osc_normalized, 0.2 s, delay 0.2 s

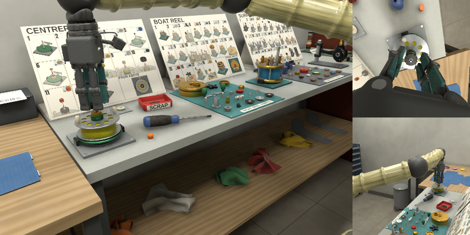R 897 -58 111, 0 0 -100, -7 100 0, 39. Base. Camera 641 521 313, 10 -91 -39, -100 -9 -3

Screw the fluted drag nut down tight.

[-0.001, 0.003, 0.001, 0.001, -0.001, 0.047, 0.30, 0.000, 0.000, 0.000]
